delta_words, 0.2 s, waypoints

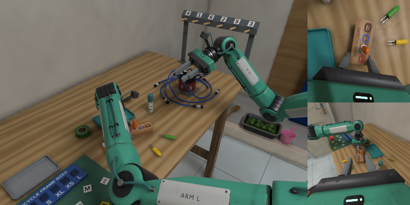R 107 403 770, -83 45 -34, -44 -12 89, 40. L -106 621 687, 25 96 12, 40 1 -91, 49. Camera 648, 0 57 82, 100 0 0

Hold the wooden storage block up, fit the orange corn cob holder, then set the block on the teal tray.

R right 0 L right 0 tipaway 0 close 10
